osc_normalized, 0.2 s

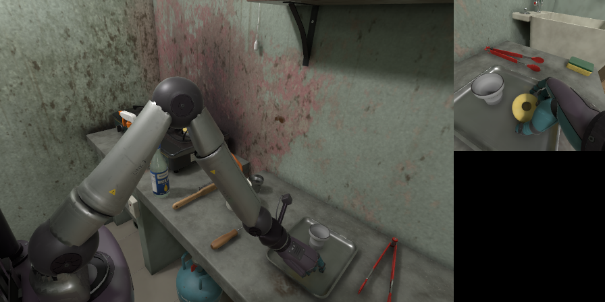R 591 -218 19, 48 12 -87, 24 -97 0, 53, tips 15 1 125, 15 93 126, 6 44 69, -10 40 62, -22 40 56. Base. Camera 94 -452 636, 55 69 -47, 79 -61 3

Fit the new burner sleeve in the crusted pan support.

[0.004, 0.007, 0.080, 0.000, 0.000, 0.000, -0.09, 0.000, 0.000, 0.000, 0.000, 0.000, 0.000, 0.000, -0.002, 0.010, 0.000, 0.000, 0.000, -0.001, -0.001, 0.007, 0.000, 0.000, 0.000]
